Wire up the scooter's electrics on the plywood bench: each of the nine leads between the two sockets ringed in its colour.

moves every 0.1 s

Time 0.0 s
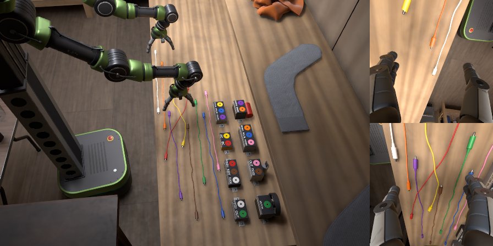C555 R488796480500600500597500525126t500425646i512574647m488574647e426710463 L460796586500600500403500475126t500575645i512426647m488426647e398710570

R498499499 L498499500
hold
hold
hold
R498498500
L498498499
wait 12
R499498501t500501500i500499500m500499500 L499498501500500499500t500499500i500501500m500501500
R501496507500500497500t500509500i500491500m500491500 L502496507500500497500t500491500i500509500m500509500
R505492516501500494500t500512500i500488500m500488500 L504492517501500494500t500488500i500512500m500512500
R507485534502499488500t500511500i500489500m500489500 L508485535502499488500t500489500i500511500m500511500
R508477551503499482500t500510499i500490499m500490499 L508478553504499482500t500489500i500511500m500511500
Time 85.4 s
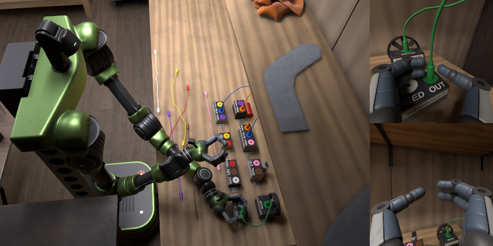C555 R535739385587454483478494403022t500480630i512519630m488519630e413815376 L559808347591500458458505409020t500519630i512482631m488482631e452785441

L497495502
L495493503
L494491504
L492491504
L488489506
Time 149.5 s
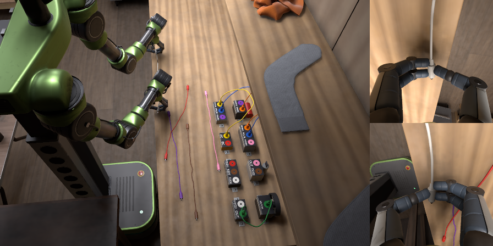C555 R461817488516599500599484505004t500490625i512511629m488511630e429762412 L453817600519598507402520492005t500512626i512489630m488490630e419762521

R532481446518513502500 L541479442500505477500
R535481440520515502500 L547480436499505475500t500482488i500516490m500517489
R536481437521515500500 L548480433497505474500t500480485i500518488m500519487
R536482436522516498500 L549480432496505474500t500479483i500520486m500521486
R536482437522516496500 L549480432494505475500
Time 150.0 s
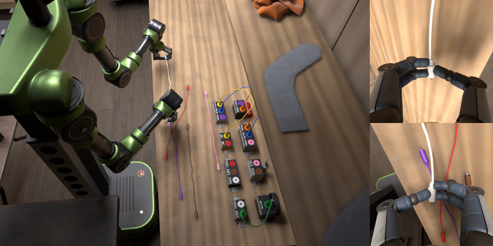C555 R473810469516597520598487485004t500491624i512511630m488512631e424769389 L469810579546588504412547497005t500511626i512489630m488490630e412769504

R536482438521516495500 L550480433493505475500t500479484i500521486
R535482438520516493500 L550481434491504476500
R535483439519516492500 L549481434490504476500
R534483439519517490500 L549481435489504477500
R534483440518517488500 L549481435488505477500
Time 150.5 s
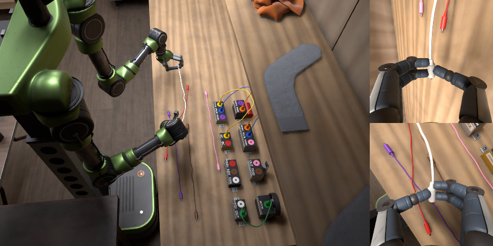C555 R489803443531585543590488458004t500491624i512511630m488512631e411771376 L491801550574567492433574495004t500511626i512489630m488490630e406771492

R534483441517517487500 L550482435486505479500
R534484443516517486500 L551481435485505480500
R534486446514517486500 L553481436484504482500
R533487450513517487500 L555481436482504484500
R532488454512516487500 L557480437481503487500
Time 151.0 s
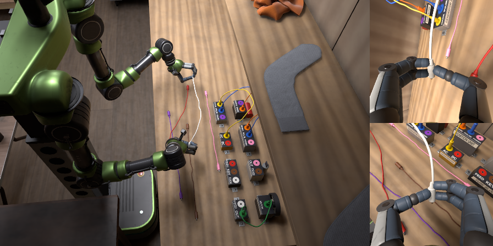C555 R503796422555567550576485437004t500491624i512511630m488512631e401771375 L511794525587543477453586483004t500511626i512489630m488490630e404771489

R532489457512516488500t500519485m500478484 L558479437480503489500
R532489458511516488500 L559479438479503491500t500479485i500521485m500521485
R532490458510517488500 L559479437478503493500
R531490459509518488500 L559479438477503495500
R531489459509518488500 L559479437476502497500
